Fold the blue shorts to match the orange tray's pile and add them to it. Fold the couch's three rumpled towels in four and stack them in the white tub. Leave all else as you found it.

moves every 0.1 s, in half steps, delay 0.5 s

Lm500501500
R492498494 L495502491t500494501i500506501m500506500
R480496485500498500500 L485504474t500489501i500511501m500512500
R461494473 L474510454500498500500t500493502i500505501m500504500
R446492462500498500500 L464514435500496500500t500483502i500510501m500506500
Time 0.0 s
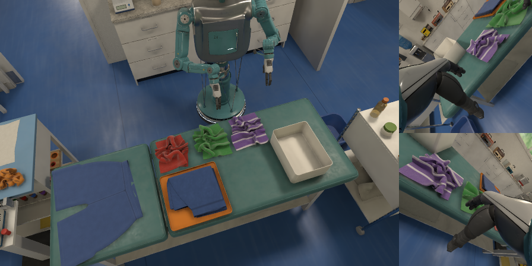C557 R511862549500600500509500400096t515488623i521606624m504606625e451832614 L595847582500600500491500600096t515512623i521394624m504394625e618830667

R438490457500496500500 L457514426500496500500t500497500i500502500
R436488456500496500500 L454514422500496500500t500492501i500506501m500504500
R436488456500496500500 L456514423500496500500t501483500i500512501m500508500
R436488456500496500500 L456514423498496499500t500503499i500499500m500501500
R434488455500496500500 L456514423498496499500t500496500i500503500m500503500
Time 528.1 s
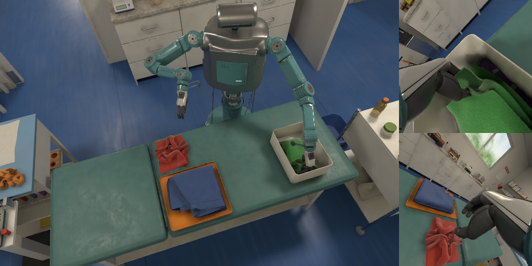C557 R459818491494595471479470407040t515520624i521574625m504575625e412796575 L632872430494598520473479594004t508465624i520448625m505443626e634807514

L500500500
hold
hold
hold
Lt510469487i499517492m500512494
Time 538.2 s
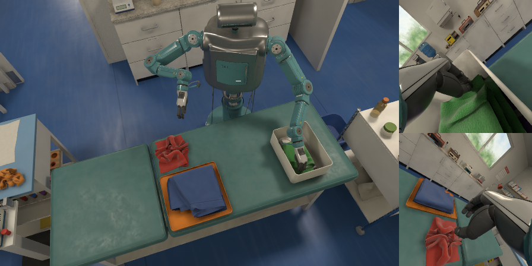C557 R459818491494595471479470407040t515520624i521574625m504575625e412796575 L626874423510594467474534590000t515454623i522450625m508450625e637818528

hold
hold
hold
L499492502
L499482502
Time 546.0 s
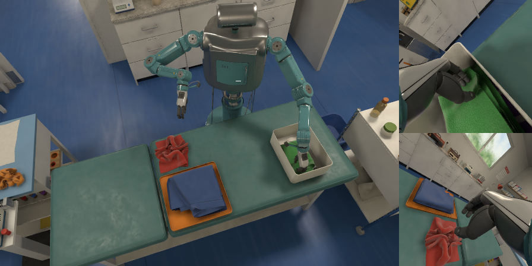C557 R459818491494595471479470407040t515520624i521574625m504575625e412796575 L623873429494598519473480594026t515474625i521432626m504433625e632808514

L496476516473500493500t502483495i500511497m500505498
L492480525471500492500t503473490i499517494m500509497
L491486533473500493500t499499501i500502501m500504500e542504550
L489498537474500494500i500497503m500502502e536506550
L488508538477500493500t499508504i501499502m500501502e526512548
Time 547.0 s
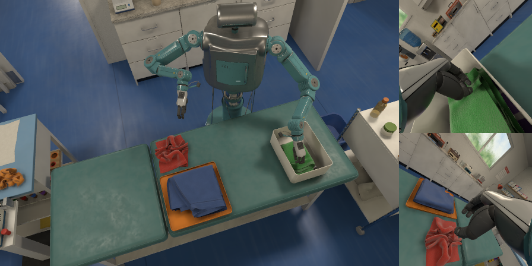C557 R459818492494595471479470407040t515520624i521574625m504575625e412796575 L621868437504599486473515595007t515463624i521441626m504441625e647812531

L502518496t501486495i499509496m500503498
L503512488t503475489i499516492m500507496
L505508483t504468484i498521490m501510495
L507504479m501508496
L507502477
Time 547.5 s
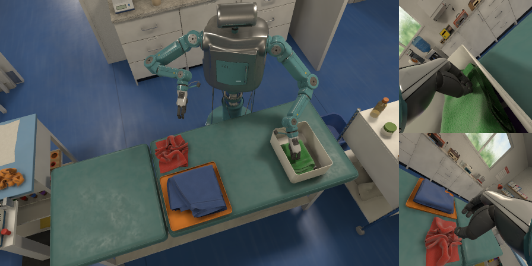C557 R459818491494595471479470407040t515520624i521574625m504575625e412796575 L620874442507597477473524593000t515459625i521448626m504448625e647816537

L507502477
L506500476
L506500474
L506500474
L508502475
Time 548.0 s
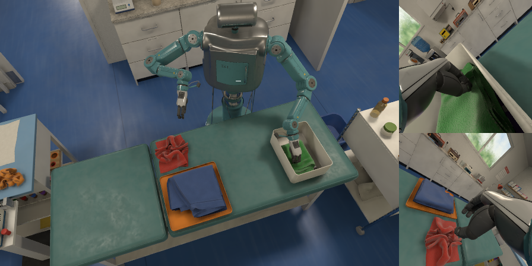C557 R459818491494595471479470407040t515520624i521574625m504575625e412796575 L621876438507597477473524593000t514454623i521449625m505449624e644817535

L508500475
L508500475
L508500475
L506500474
L506500476
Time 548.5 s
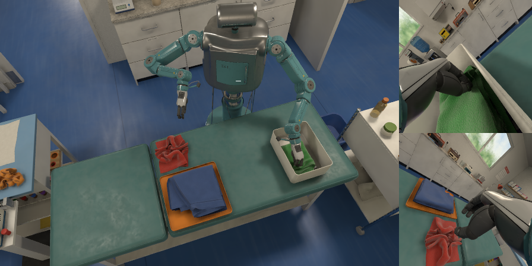C557 R459818491494595471479470407040t515520624i521574625m504575625e412796575 L623876431507597477473524593000t514454623i521449625m505449624e641816530

L507500479
L506500481
L504498484
L505498489
hold
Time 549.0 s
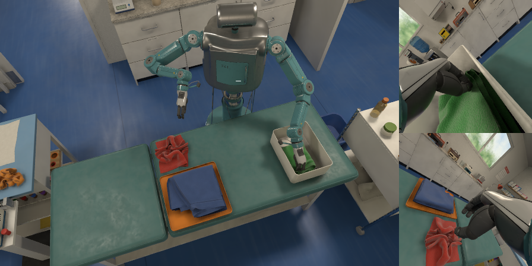C557 R459818491494595471479470407040t515520624i521574625m504575625e412796575 L625876425507597477473524593000t514454623i521449625m505449624e638816526

hold
L500502500
hold
hold
L500490500
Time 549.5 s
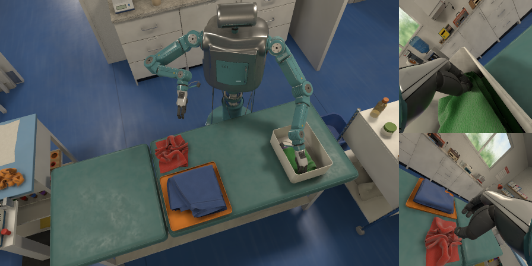C557 R459818491494595471479470407040t515520624i521574625m504575625e412796575 L626875421507597477473524593000t514454623i521449625m505449624e636815523

L500476500502500501500
L501460503
L500450506504500502500
L500450511507500503500
L503450514509500504500e530470500
L505450519510500502500e533468503
L504450526510500502500
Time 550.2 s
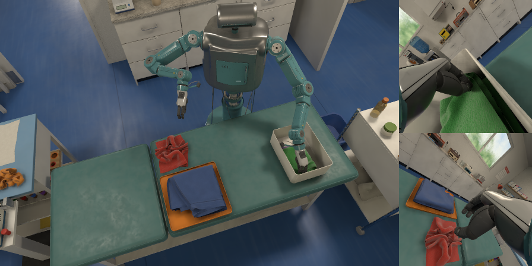C557 R459818491494595471479470407040t515520624i521574625m504575625e412796575 L626872421507597477473524593000t514454623i521449625m505449624e638814523

L502454531510500502500
L505458535510500502500t504478489i498516492m500506497
L507462535511500505500t503486493i499510495m499503498
L506466537511500505500t501495497i500505498m499500500
L505470541512500503500t501501499i501501500m499498501
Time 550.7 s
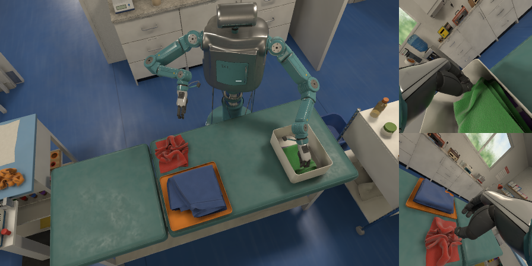C557 R459818491494595471479470407040t515520624i521574625m504575625e412796575 L626859426505599484473517595000t514454623i521449625m505449624e646807525

L504472543510500502500
L503476540509500504500
L502482536507500503500
L504488528506500502500
L502492520506500502500
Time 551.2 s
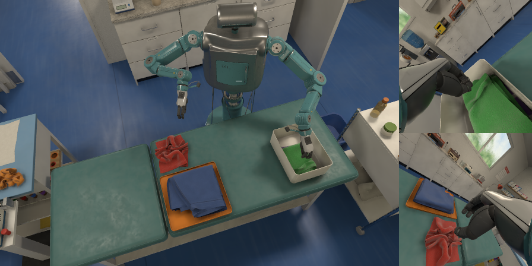C557 R459818491494595471479470407040t515520624i521574625m504575625e412796575 L627849435502600492472508596000t514455623i522448625m504449624e654800529

Lm500501500
hold
L500500500t501497500
Li499502499
hold
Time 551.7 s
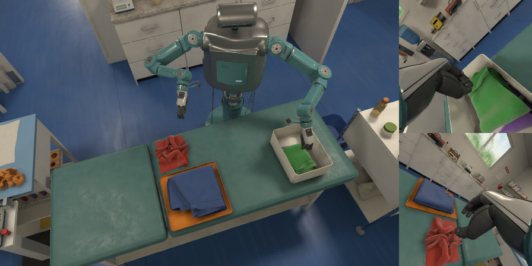C557 R459818491494595471479470407040t515520624i521574625m504575625e412796575 L628844445500600499472501596000t514457623i523448626m504447625e659794533

hold
L500506506496500498500t501498499m501500499
L497512512494500498500t500506501i501494501m500493501
L493516517493500497500t500522501i502479502m500482501
L492522518489500495500t501527501i501472501m500473500
L491524520486502496500t501527499i499474499m500480499
L491526522488502497500t500517499i498486498m500485499
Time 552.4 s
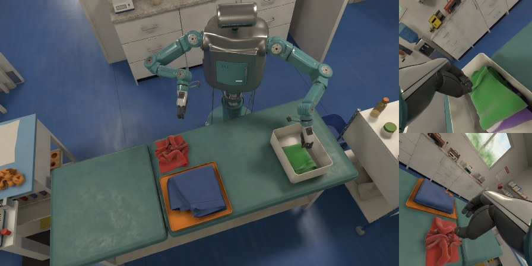C557 R459818491494595471479470407040t515520624i521574625m504575625e412796575 L628843446500600500472500596000t514457624i522448626m504448625e660794533

L491526520488500497500t500508500
L492528518488500497500
L492528518488500497500i499500500
L492528518489500495500e501508513
L493528517491500496500
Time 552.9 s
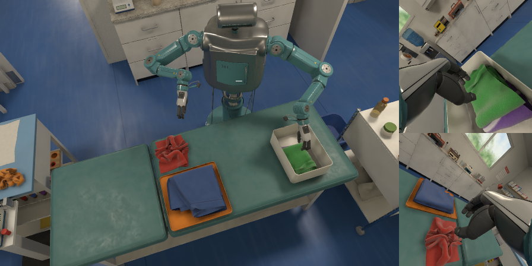C557 R459818491494595471479470407040t515520624i521574625m504575625e412796575 L627848450503599490473510596049t515485624i523419626m504422625e662794538

L494528515493500497500
L494530515494500500500
L494530515494500500500
L496532514494500498500
L496532509494500498500
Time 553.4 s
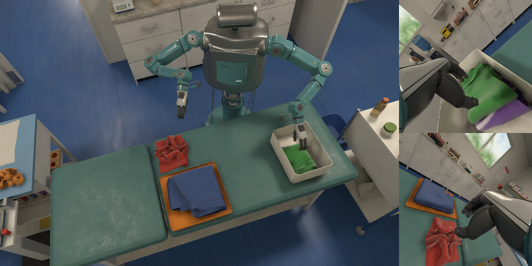C557 R459818491494595471479470407040t515520624i521574625m504575625e412796575 L625856455506598480473521594058t515490625i521417626m504417625e662796542

L498532506494500498500
L498532504
L499528502
L500524500
L500518500
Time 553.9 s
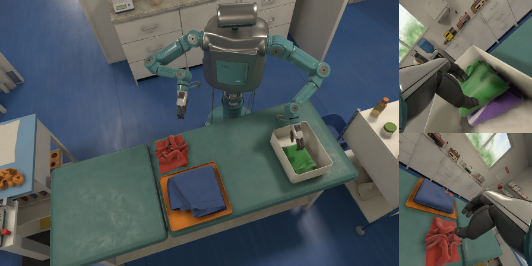C557 R459818491494595471479470407040t515520624i521574625m504575625e412796575 L623863458508596474474527593058t515490625i521417626m504417625e661802545

L500514500
hold
hold
hold
L501504498t501498500i500501500
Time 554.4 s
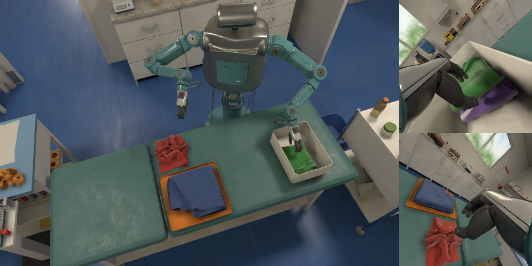C557 R459818491494595471479470407040t515520624i521574625m504575625e412796575 L623871459508596472474529592058t515490625i521417626m504417625e658806547

L500506494501500503500t501492500i500505500m500503500
L499508493499500502500t500496500m500505500
L500508496t500492499i500505499m500504500
L501508498496500498500t500499500i500502500m500501500
L502504496t500496500i500505500m500505500
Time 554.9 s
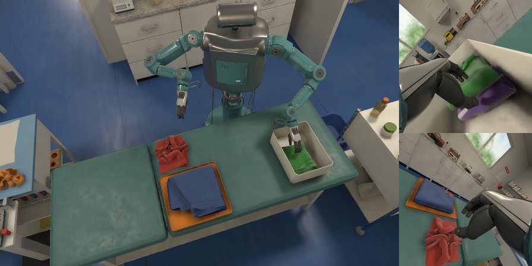C557 R459818491494595471479470407040t515520624i521574625m504575625e412796575 L623872459508596472474529592058t515489625i521417626m504417625e658807547

L502502496
L502500496498500499500t500496500i500505500
L501502498496500498500t500496500i500504500m500505500
L501502498t500492498i500505499m500502499
L502502496496500500500t501480495i500513497m500507498
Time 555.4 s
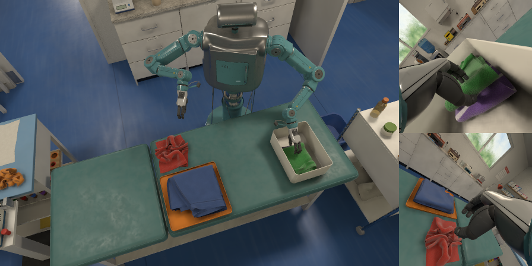C557 R459818491494595471479470407040t515520624i521574625m504575625e412796575 L623874457508595471474530592045t515482624i521423625m504421625e656809547

Lt503470490i500520494m501510497
L500502500498500499500t503474491i500518495m501510498
L500502500496500498500t502481493i499514495m500509498
Li499514495
L500500500496500498500t502482493i499515495m500507499
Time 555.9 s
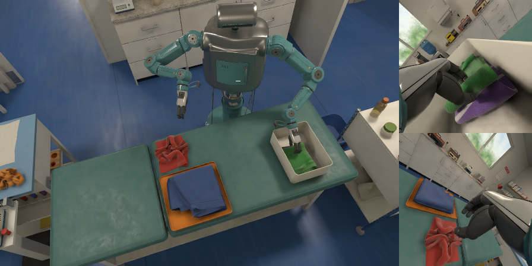C557 R459818491494595471479470407040t515520624i521574625m504575625e412796575 L624874456509595469474533591026t516472623i521433624m504429624e656810547

L499500502i499516495
L499502502496500498500t502481492i499517494m500508498
L499502502496500498500i499518494
L499502502496500498500t502479491i500518493m500508497
L499500502496500498500t502478490i500519493m501509497
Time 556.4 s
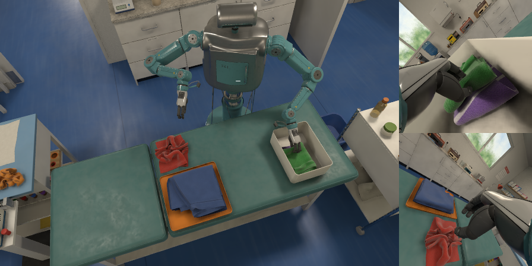C557 R459818491494595471479470407040t515520624i521574625m504575625e412796575 L624875456509594466474535590007t517460621i521439623m504437623e655811548

hold
Lt502477490i498520493m501509497
L499500502i498520492m500509496
Lt502476489m500510496
L499500502498500499500t502475488i499520491
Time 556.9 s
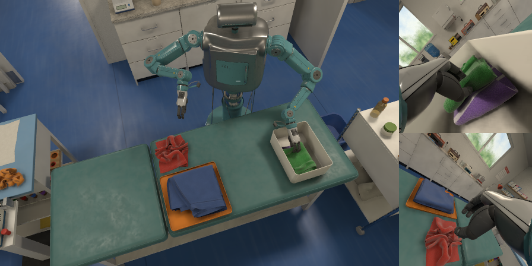C557 R459818491494595471479470407040t515520624i521574625m504575625e412796575 L624875456511592463475539589006t517460622i522440624m504439624e655812549

L498502504i497520491
hold
Li500521491m501510496
hold
hold
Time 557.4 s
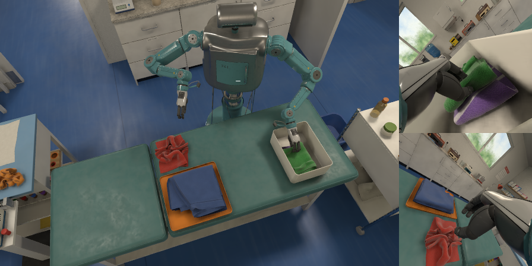C557 R459818491494595471479470407040t515520624i521574625m504575625e412796575 L624875457511592462475539588005t517461622i522441625m504440625e655812550

Lt503474488
L500494500
L501482498504500502500e513480490
L502466496509500504500
L503450493514500504500
L504440491514500504500
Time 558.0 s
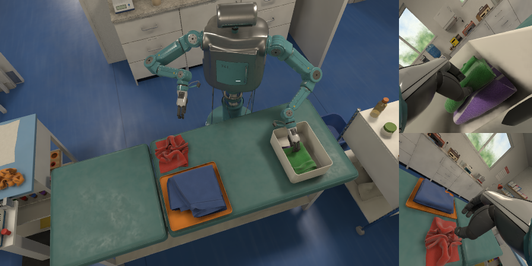C557 R459818491494595471479470407040t515520624i521574625m504575625e412796575 L623875457511592462475540588005t515461622i518441625m504441625e655812550

L505440489514500504500
L506440485514500504500
L508440482512500503500
L506442481511500505500
L509444480511500505500i502521491
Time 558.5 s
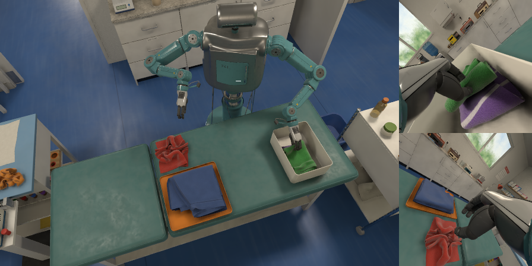C557 R459818491494595471479470407040t515520624i521574625m504575625e412796575 L624865456509595469474532591005t515461622i518441625m504441625e659804546

L509442478512500503500
L509442480512500503500
L505442483510500502500
L507440483507500503500m500510496
L507440483507500503500
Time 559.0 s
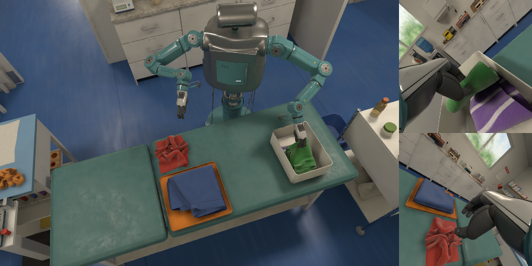C557 R459818491494595471479470407040t515520624i521574625m504575625e412796575 L625850452505598480473521594005t516461622i518441625m504441625e663794541

L506440485508500501500
L505440489510500502500i499521491
L504440491509500504500
L503440497507500503500t502473487
L500438504506500500500
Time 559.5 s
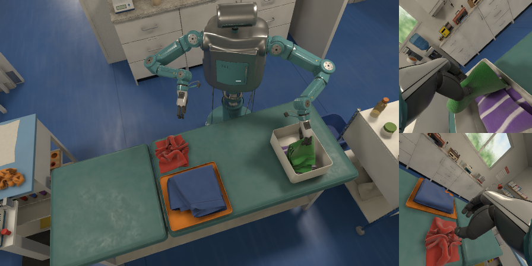C557 R459818491494595471479470407040t515520624i521574625m504575625e412796575 L627836448503599488473513595005t517461623i521442625m504441625e663790537

L497438512506500500500m500510495
L494442519506500502500
L493452527506500502500
L492466536
L489478541
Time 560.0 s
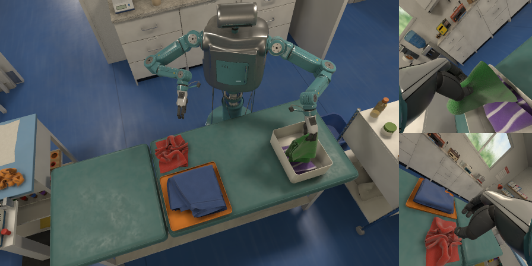C557 R459818491494595471479470407040t515520624i521574625m504575625e412796575 L628819447501600496472504596005t516462623i521442625m504441625e662786532

L488488545e518466525
L488492538e515468521
L491496531502500501500e512470518
L493498521
hold
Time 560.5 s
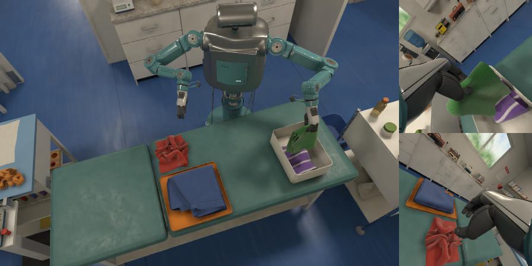C557 R459818491494595471479470407040t515520624i521574625m504575625e412796575 L626808454500600499473501596005t516462623i521442625m504442625e664780533

hold
hold
hold
hold
hold
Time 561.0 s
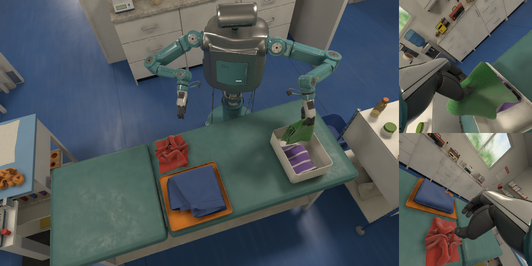C557 R459818491494595471479470407040t515520624i521574625m504575625e412796575 L624807462500600500473500596005t516462623i521442625m504442625e667774538

hold
hold
hold
hold
hold
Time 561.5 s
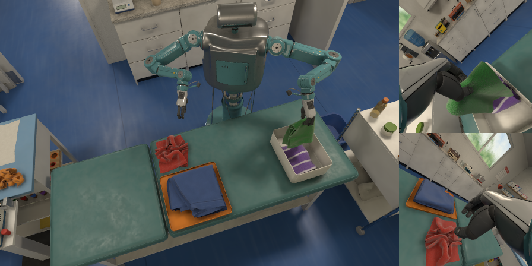C557 R459818491494595471479470407040t515520624i521574625m504575625e412796575 L624807461500600500473500596005t516462623i521442625m504442625e667774538

hold
hold
hold
hold
hold
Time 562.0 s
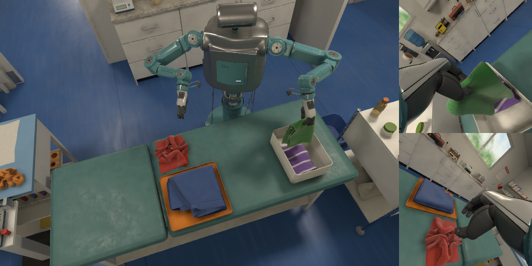C557 R459818491494595471479470407040t515520624i521574625m504575625e412796575 L624807461500600500473500596005t516462623i521442625m504442625e667774538

hold
hold
hold
hold
hold
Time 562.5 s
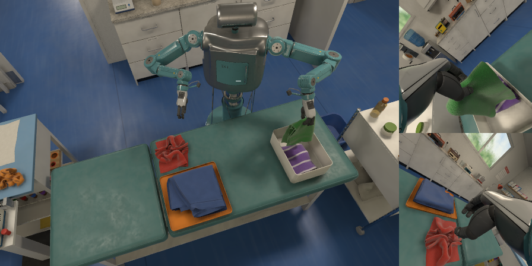C557 R459818491494595471479470407040t515520624i521574625m504575625e412796575 L624807461500600500473500596005t516462623i521442625m504442625e667774538

hold
hold
hold
hold
hold
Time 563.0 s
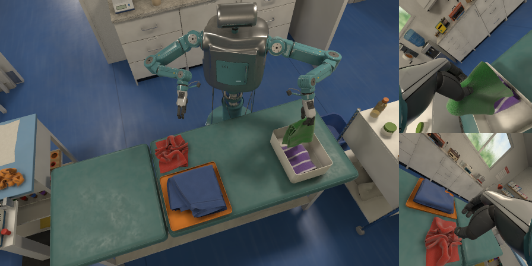C557 R459818491494595471479470407040t515520624i521574625m504575625e412796575 L624807461500600500473500596005t516462623i521442625m504442625e667774538

hold
hold
hold
hold
hold
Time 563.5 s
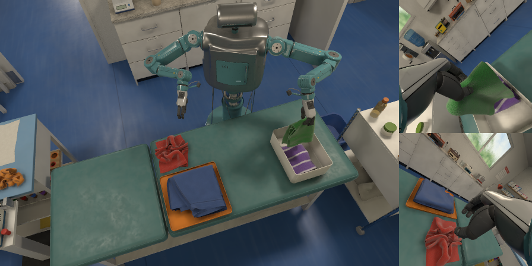C557 R459818491494595471479470407040t515520624i521574625m504575625e412796575 L624807461500600500473500596005t516462623i521442625m504442625e667774538

hold
L497502507
L493504517
L491508527
L489512532
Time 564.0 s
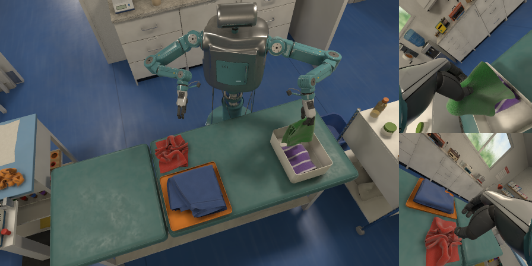C557 R459818491494595471479470407040t515520624i521574625m504575625e412796575 L624807461500600500473500596005t516462623i521442625m504442625e667774538

L487516531
L488518528
L490520524502500501500
L493520523
L493524521502500501500
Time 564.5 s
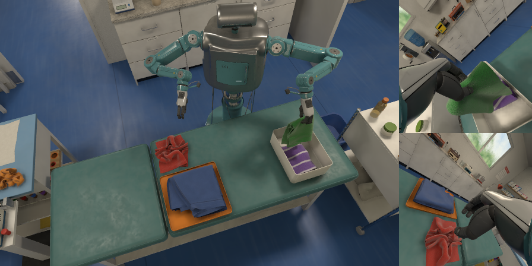C557 R459818491494595471479470407040t515520624i521574625m504575625e412796575 L622809466500600500472500596005t516462623i521442625m504442625e668769541

L493528517504500502500
L494534515
L495536511504500502500t503472487
L497536507504500502500
L499536502504500500500
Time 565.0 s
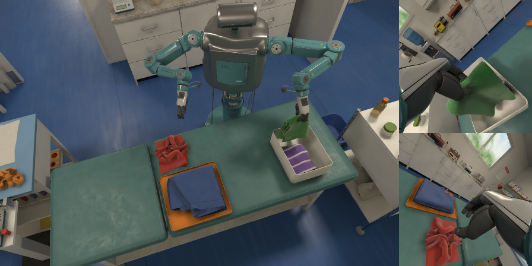C557 R459818491494595471479470407040t515520624i521574625m504575625e412796575 L620814473500600500472499596005t516462623i521442625m504442625e669762544

L501536498506500500500i499521491
L502536494506500502500
L504532491507500503500
L504528486507500503500
L505524478508500501500m501510496
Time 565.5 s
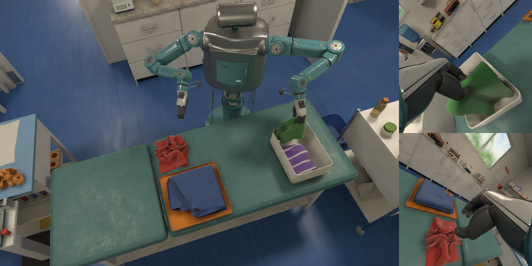C557 R459818491494595471479470407040t515520624i521574625m504575625e412796575 L618823475499600504472496596005t516462623i521442625m504442625e669764543

L507522473508500501500
L509522469507500503500
L509522469506500502500t501471486
L511522470506500500500
L510520472506500500500
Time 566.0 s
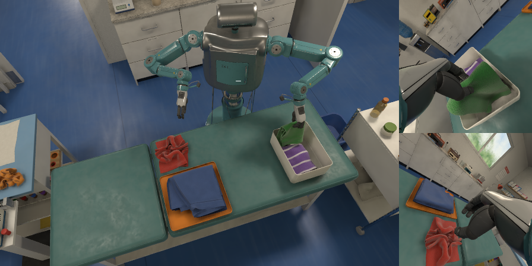C557 R459818491494595471479470407040t515520624i521574625m504575625e412796575 L619832473497599511472489595004t518462623i524443625m504442625e668773541

L508520471506500502500
L508520471504500502500
L508522471504500502500
L509522473506500502500
L509522473
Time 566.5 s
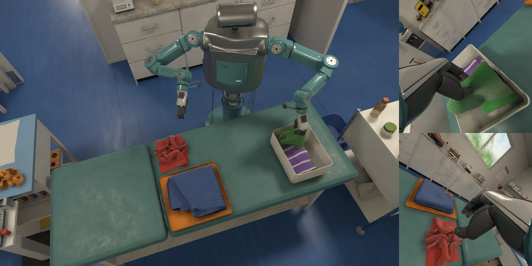C557 R459818491494595471479470407040t515520624i521574625m504575625e412796575 L622837465495598518473482594004t518462623i524443625m504442625e664784536

L507522473504500500500
L507524473504500500500m501510495
L507524473504500502500
L509524473504500502500
L509524473504500502500
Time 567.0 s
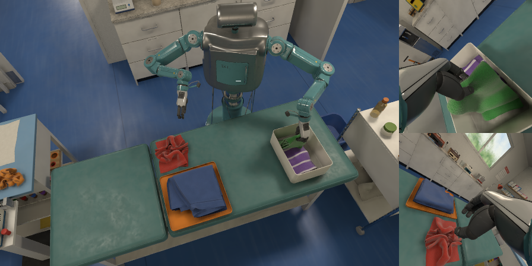C557 R459818491494595471479470407040t515520624i521574625m504575625e412796575 L624843458493597522473477593004t518462623i524443625m504442625e660791532

L506524474504500502500
L506524474504500500500
L508524475504500500500
L508524475504500502500
L506524474
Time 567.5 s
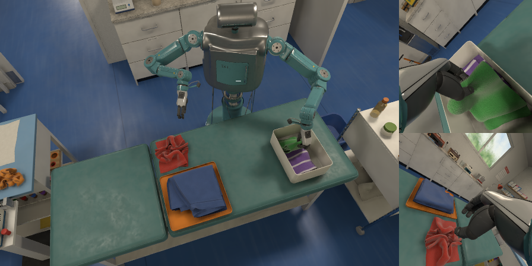C557 R459818491494595471479470407040t515520624i521574625m504575625e412796575 L626849451492596526473472592004t518462623i524443625m505442625e654796527

L506524474502500501500
L506526474
L508526475502500501500
L507522477502500501500
L505518483502500501500
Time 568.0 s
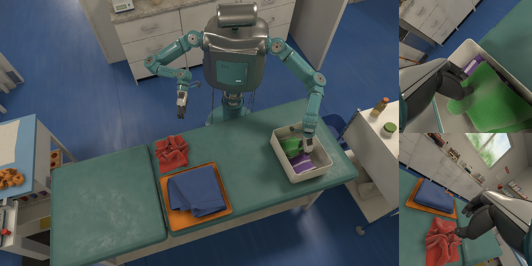C557 R459818491494595471479470407040t515520624i521574625m504575625e412796575 L627855445491595530473469591004t518462623i524443625m505442625e649799522

L504514486
L504510491
hold
L501502498
hold
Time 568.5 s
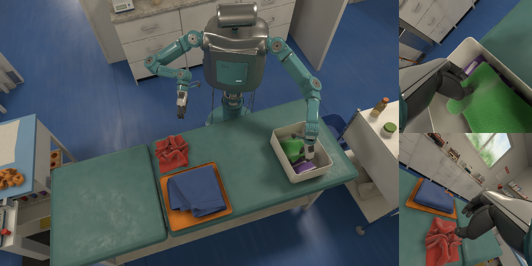C557 R459818491494595471479470407040t515520624i521574625m504575625e412796575 L629862438490594532474466590004t518462623i524444625m505442625e641802516

L500500500502502501500
hold
hold
hold
hold
hold
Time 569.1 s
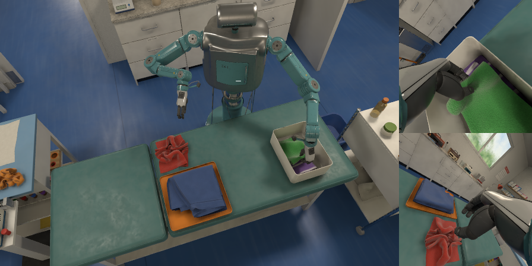C557 R459818491494595471479470407040t515520624i521574625m504575625e412796575 L630863437490594532474466590004t518462623i524444625m505442625e640802515

hold
L502500501
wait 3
L502504496
L501508492498500499500
L500512489
L501514487498500499500
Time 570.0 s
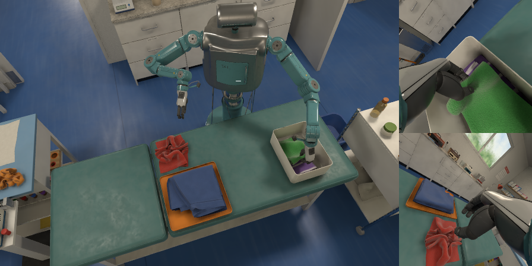C557 R459818491494595471479470407040t515520624i521574625m504575625e412796575 L630863437490594533474466590004t518462623i524444625m505442625e640802515

L502516484496500498500
L504516484
L504516484494500498500
L504516484493500497500
L504516486489500495500
L503516488486500496500
